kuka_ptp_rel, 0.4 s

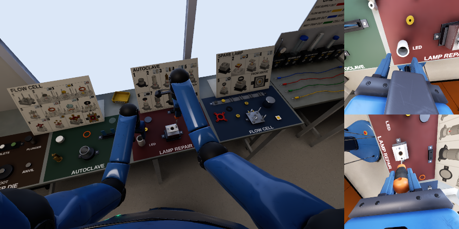R joints -23 36 74 0 -110 98, 588 5 240, 0 0 -100, 97 26 0, 32. L joints -1 11 90 0 -101 -3, 506 211 113, 0 0 -100, -5 -100 0, 56. Torso joints 845. Base. Camera 101 4 910, 57 3 -82, 6 -100 0

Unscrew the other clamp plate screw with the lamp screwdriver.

R: PTP_REL {A1 -0.14, A2 0.17, A3 -0.01, A4 -0.16, A5 0.12, A6 -50.99}
R: GRIP(0.2)
L: PTP_REL {A1 0.00, A2 -0.11, A3 0.23, A4 0.00, A5 -0.08, A6 0.00}
